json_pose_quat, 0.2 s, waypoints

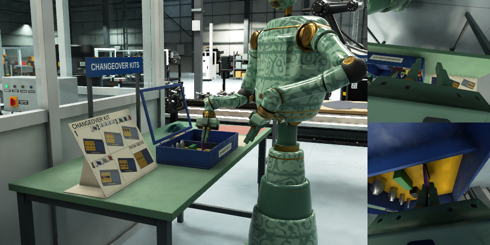R 407 -97 81, 33 39 -86, -76 65 1, 5. L 339 260 165, 31 -38 -87, 77 64 0, 37. Base. Camera 1024 1632 504, -28 -94 -17, -96 28 -1
{"right": {"position": [0.407, -0.097, 0.081], "rotation": [0.237, -0.401, 0.878, 0.111], "gripper": 0.005}, "left": {"position": [0.339, 0.260, 0.165], "rotation": [0.230, 0.410, 0.876, -0.109], "gripper": 0.037}, "base": [0.000, 0.000, 0.000]}

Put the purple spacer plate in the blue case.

{"right": {"position": [0.407, -0.096, 0.078], "rotation": [0.242, -0.401, 0.876, 0.112], "gripper": 0.000}, "left": {"position": [0.338, 0.261, 0.165]}, "base": [0.000, 0.000, 0.001]}
